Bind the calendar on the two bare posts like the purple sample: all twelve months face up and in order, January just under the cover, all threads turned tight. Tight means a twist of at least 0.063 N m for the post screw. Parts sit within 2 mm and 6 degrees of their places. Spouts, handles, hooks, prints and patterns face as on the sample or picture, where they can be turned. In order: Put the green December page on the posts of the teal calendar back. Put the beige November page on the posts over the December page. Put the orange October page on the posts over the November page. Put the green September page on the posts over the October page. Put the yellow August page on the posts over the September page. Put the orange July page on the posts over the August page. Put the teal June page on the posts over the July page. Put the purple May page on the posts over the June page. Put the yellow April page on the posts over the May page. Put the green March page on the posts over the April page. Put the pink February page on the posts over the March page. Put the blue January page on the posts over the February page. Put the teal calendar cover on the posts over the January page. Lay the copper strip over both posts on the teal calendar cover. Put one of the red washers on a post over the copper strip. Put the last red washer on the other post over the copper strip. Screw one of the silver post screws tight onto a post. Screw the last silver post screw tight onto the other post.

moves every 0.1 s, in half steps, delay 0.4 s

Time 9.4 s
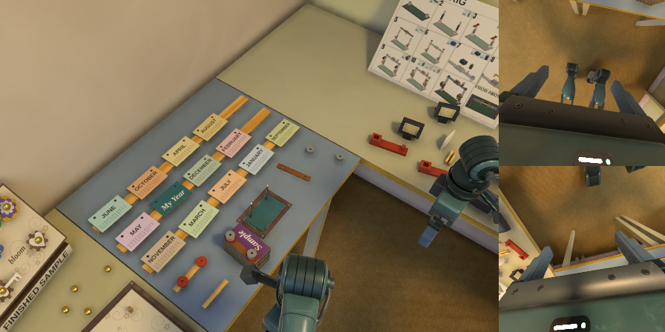C553 R602707371501600500434500424110e676660370 L523711317501600500566500575110e513667244

hold
B502499500
B509496501
B517492502
B526489503
B534485503
B542482504
B548479505
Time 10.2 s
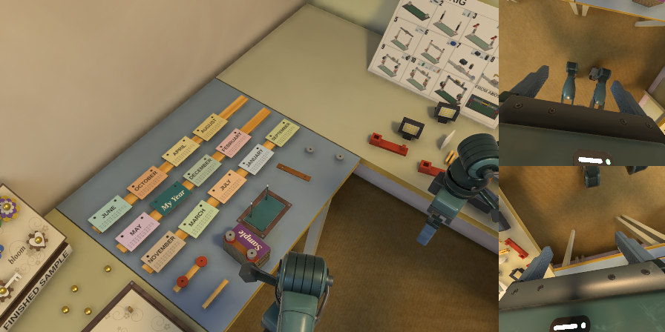C553 R601706373501600500435500424110e676660372 L522710319500600500566500575110e512667245

B554477505
B558475506
B561474506
B563473506
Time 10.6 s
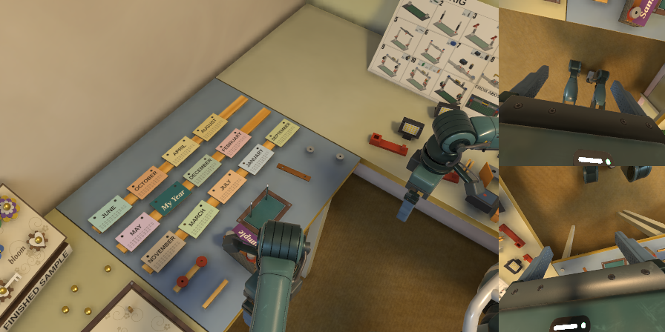C553 R592707388501600500435500424110e668660386 L514710334500600500565500576110e506667258

B564472506
B564472507
B562473507
B558475506
